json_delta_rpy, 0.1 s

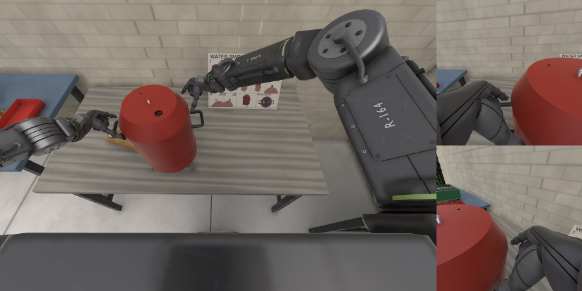R 590 114 353, -26 53 -81, 90 44 0, 59, tips 13 -9 103, 13 88 104, 5 36 62, -8 34 55, -18 32 50. L 475 342 352, 25 -52 -81, -89 -46 1, 58, tips 12 10 103, 13 -85 105, 6 -37 62, -8 -34 55, -18 -33 50. Base. Head 0 59. Camera 122 2 815, 51 0 -86, 0 -100 0

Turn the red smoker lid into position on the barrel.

{"right": {"position": {"x": -8.3, "y": -2.8, "z": -0.3}, "rotation": {"roll": 0.0, "pitch": -0.2, "yaw": -3.8}}, "left": {"position": {"x": 7.5, "y": 3.1, "z": -0.5}, "rotation": {"roll": 0.0, "pitch": 0.3, "yaw": -3.7}}}
